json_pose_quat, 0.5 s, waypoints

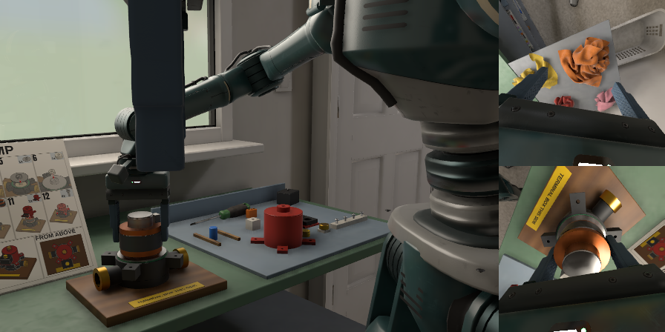R 428 -351 106, 0 1 -100, 100 -8 0, 79. L 346 282 365, 0 0 -100, 0 100 0, 110. Base. Camera 333 563 393, -12 -98 -17, -99 12 0
{"right": {"position": [0.428, -0.351, 0.106], "rotation": [0.003, -0.734, -0.679, -0.001], "gripper": 0.079}, "left": {"position": [0.346, 0.282, 0.365], "rotation": [0.000, 0.000, -1.000, 0.000], "gripper": 0.110}, "base": [0.000, 0.000, 0.000]}

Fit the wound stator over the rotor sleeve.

{"right": {"position": [0.427, -0.351, 0.105], "rotation": [0.001, -0.735, -0.679, 0.001], "gripper": 0.071}, "left": {"position": [0.345, 0.282, 0.365]}}
